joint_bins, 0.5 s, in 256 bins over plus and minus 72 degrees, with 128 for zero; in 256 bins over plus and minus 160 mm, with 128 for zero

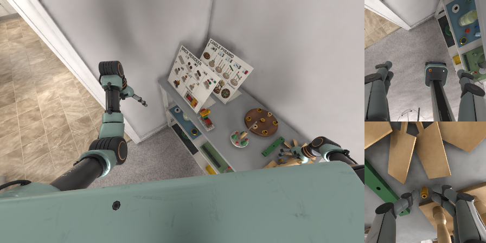R joints -18 55 56 79 -63 134, 237 -624 22, -2 18 -98, -99 -14 -1, 26, tips 0 -22 145, 12 21 146, -12 21 147. L joints 34 -1 79 -1 -113 90, 578 227 232, 0 0 -100, 0 -100 0, 126, tips 0 75 145, 12 -74 147, -12 -74 147. Torso joints 930. Base. Camera 118 -8 817, 49 -5 -87, -10 -99 0

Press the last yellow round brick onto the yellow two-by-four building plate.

128 128 128 128 128 128 36 128 130 128 128 123 128 128 125 128 128 128 128 128 128 128 255 128 128 128 128 128 128 128 128 128 128 128 128 128
